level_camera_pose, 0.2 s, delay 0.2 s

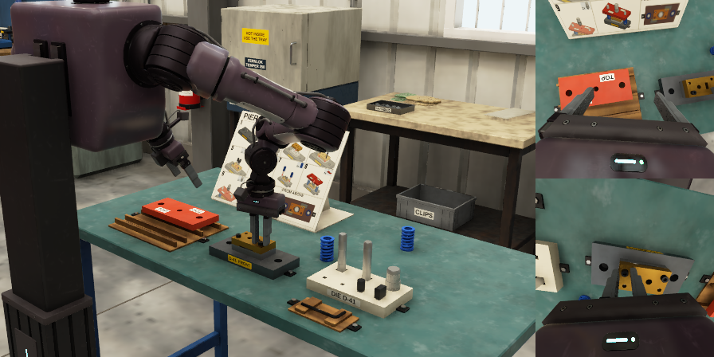R -16 650 1517, 0 100 1, -89 0 45, 20. L -220 555 1721, 41 86 29, 58 0 -82, 110. Base. Camera 724, 0 31 95, 100 0 0
R496663629500600501411500545020 L445639680541586529558500418110 B500500500

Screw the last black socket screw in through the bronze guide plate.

R496663629500600500401500514026
